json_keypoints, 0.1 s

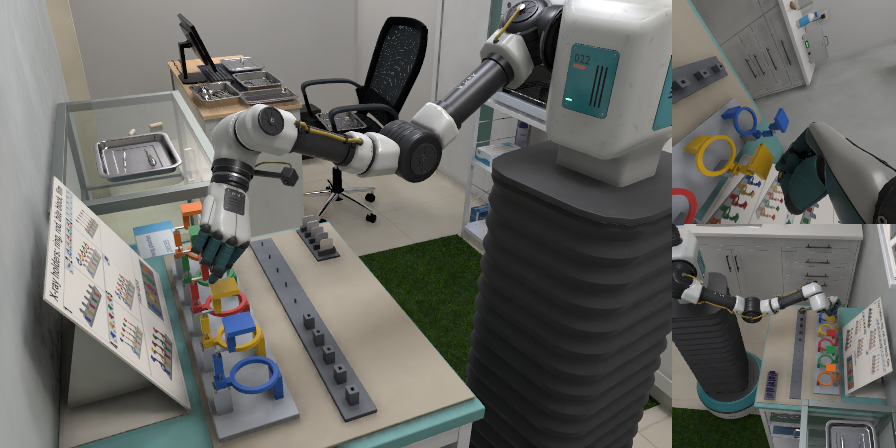R 693 -161 200, 49 -9 -87, 18 98 0, 0, tips 21 44 81, 17 48 125, 6 44 74, -10 41 66, -22 39 60. Base. Camera 916 563 686, -46 -75 -48, -85 53 -1
{"arm": {"points": [634.3, -150.4, 304.5, 691.3, -170.5, 200.3, 694.8, -150.8, 200.4], "thumb": [21.4, 43.9, 80.6], "index": [17.1, 48.3, 124.6], "middle": [5.9, 43.8, 74.4], "ring": [-10.3, 40.6, 66.1], "little": [-22.0, 38.8, 59.9]}, "base": [0.0, 0.0, 0.000]}

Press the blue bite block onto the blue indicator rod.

{"arm": {"points": [634.4, -150.8, 304.5, 691.4, -170.9, 200.3, 694.9, -151.2, 200.3], "thumb": [22.1, 44.8, 81.4], "index": [16.8, 48.6, 125.2], "middle": [6.6, 43.9, 74.1], "ring": [-10.1, 40.4, 66.8], "little": [-21.9, 38.8, 59.8]}}
